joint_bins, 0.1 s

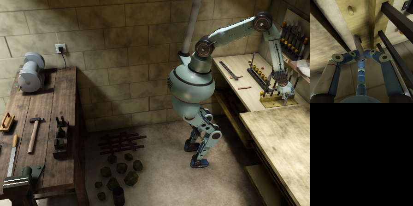R joints 35 42 106 90 29 -162, 494 -250 787, 53 14 -84, 57 67 47, 16, tips 0 -15 148, 14 8 148, -15 9 148. Torso joints 242. Base. Camera -709 -1613 1963, 16 77 -62, 98 -20 0

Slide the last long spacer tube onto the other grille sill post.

128 128 128 128 128 128 2 128 132 127 128 128 127 132 126 127 128 128 128 128
